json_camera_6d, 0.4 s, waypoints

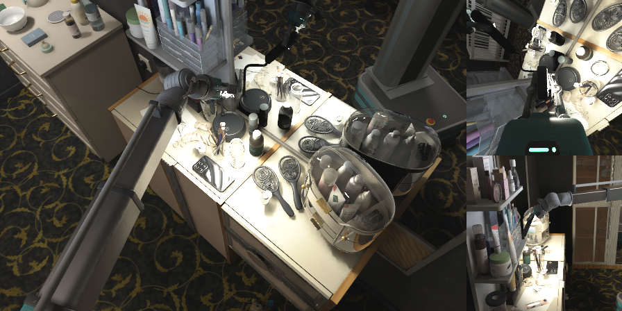R -5 -192 1050, 65 -4 75, -6 99 11, 10. Camera 1125, -4 -53 -85
{"arm": {"position": [-0.005, -0.192, 1.050], "rotation": [0.754, 0.117, -0.647, -0.061, 0.992, 0.109], "gripper": 0.010}}

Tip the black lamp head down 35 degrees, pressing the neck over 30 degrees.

{"arm": {"position": [-0.012, -0.187, 1.054], "rotation": [0.747, 0.152, -0.647, -0.120, 0.988, 0.094], "gripper": 0.005}}
